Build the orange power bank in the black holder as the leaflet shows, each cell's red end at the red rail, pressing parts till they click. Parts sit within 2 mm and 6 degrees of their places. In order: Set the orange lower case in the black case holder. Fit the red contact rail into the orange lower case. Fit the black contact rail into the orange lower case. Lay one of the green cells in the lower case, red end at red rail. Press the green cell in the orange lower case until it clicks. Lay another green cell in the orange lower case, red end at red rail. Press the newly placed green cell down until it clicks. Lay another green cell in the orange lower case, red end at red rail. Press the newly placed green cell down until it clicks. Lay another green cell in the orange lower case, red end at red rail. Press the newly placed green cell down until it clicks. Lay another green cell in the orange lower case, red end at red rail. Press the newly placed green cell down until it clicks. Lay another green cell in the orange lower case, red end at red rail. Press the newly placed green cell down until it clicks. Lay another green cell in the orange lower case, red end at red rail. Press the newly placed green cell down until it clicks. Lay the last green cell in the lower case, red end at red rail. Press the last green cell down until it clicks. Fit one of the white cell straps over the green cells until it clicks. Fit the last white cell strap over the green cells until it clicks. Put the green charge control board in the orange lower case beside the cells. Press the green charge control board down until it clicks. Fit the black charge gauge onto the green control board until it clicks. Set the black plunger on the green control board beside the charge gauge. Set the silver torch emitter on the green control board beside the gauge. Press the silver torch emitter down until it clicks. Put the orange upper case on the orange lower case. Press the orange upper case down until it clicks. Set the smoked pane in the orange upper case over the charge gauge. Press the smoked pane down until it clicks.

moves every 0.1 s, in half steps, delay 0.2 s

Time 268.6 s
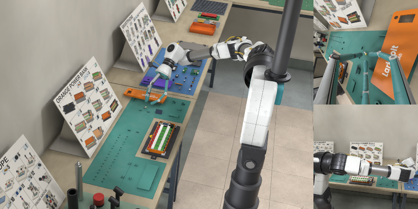C533 R507798715458567439538574555024t500482699i516509700m484509700e610718714

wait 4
R496504485500504500500i497499499m502499499
R491510474500508500500t500501500i496498499m503498499
R487512467498510501500i499499500m502499500
R488510471498512501500t500501500i498499500m502499500
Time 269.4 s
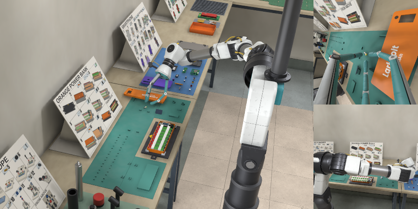C533 R506799714457567440539574554021t500482699i513508699m486509699e611718714

R490508477t500501500
R494506485i499500500e499500498
R496506488i502501500m499500500
R496504491t500502500i498499500m501499500
